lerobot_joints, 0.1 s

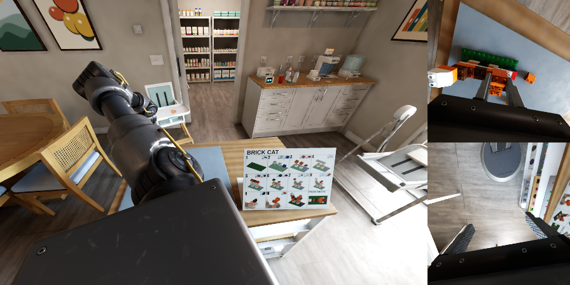R joints 126 22 -93 132 -74 32 -156, 364 -130 369, 0 0 -100, 0 100 0, 110. L joints 52 118 -106 81 -42 23 -31, 20 795 130, 0 0 -100, 100 -5 0, 31. Torso joints 803. Base. Head 67 39. Camera 83 78 691, 30 72 -63, 92 -39 0
{"right_j1.pos": 126.1, "right_j2.pos": 22.2, "right_j3.pos": -92.7, "right_j4.pos": 132.5, "right_j5.pos": -74.1, "right_j6.pos": 31.8, "right_j7.pos": -156.0, "right_grip.pos": 100, "left_j1.pos": 51.7, "left_j2.pos": 118.0, "left_j3.pos": -105.5, "left_j4.pos": 81.3, "left_j5.pos": -41.5, "left_j6.pos": 23.5, "left_j7.pos": -31.3, "left_grip.pos": 28, "t1.pos": 803.2, "forward.pos": 0.0, "left.pos": 0.0, "turn_left.pos": 0.0, "pan.pos": 67.1, "tilt.pos": 38.9}

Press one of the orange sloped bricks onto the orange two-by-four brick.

{"right_j1.pos": 126.2, "right_j2.pos": 22.4, "right_j3.pos": -92.7, "right_j4.pos": 132.5, "right_j5.pos": -74.1, "right_j6.pos": 31.9, "right_j7.pos": -156.1, "right_grip.pos": 100, "left_j1.pos": 51.4, "left_j2.pos": 118.1, "left_j3.pos": -105.2, "left_j4.pos": 81.6, "left_j5.pos": -41.7, "left_j6.pos": 23.4, "left_j7.pos": -31.5, "left_grip.pos": 40, "t1.pos": 803.2, "forward.pos": 0.0, "left.pos": 0.0, "turn_left.pos": 0.0, "pan.pos": 67.1, "tilt.pos": 38.9}
